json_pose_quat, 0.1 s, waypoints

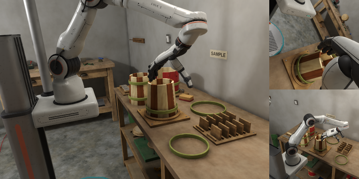R 515 -204 239, 20 15 -97, -51 86 3, 136, tips 21 -36 163, 30 169 163, 6 170 164, -18 170 159, -40 165 132. Base. Camera 126 -1004 494, 25 92 -30, 96 -29 -8
{"arm": {"position": [0.515, -0.204, 0.239], "rotation": [0.117, -0.260, 0.957, 0.046], "gripper": 0.136, "thumb": [0.021, -0.036, 0.163], "index": [0.030, 0.169, 0.163], "middle": [0.006, 0.170, 0.164], "ring": [-0.018, 0.170, 0.159], "little": [-0.040, 0.165, 0.132]}, "base": [0.000, 0.000, 0.000]}

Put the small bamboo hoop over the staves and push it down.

{"arm": {"position": [0.512, -0.275, 0.215], "rotation": [0.046, -0.229, 0.972, 0.015], "thumb": [0.022, -0.036, 0.162], "index": [0.031, 0.169, 0.163], "little": [-0.040, 0.167, 0.131]}}
